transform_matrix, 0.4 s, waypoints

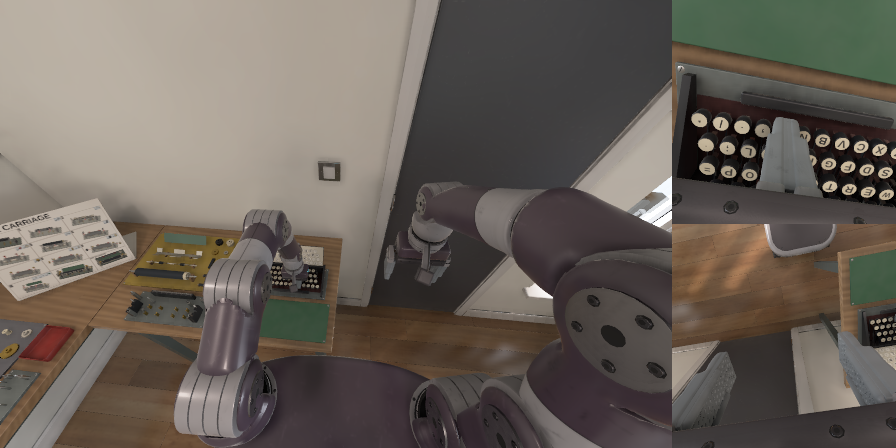R 321 -139 442, 0 0 -100, 0 100 0, 94. L 476 201 44, 0 0 -100, 0 100 0, 0. Base. Camera 21 7 929, 67 6 -74, 9 -100 0
right matrix: -1.000 0.000 -0.002 0.321 0.000 1.000 0.000 -0.139 0.002 0.000 -1.000 0.442; gripper: 0.094
left matrix: -1.000 0.004 -0.003 0.476 0.004 1.000 0.000 0.201 0.003 0.000 -1.000 0.044; gripper: 0.000
base: 0.000 0.000 0.000

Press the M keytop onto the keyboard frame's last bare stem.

left matrix: -1.000 0.003 -0.003 0.476 0.003 1.000 -0.001 0.201 0.003 -0.001 -1.000 0.030
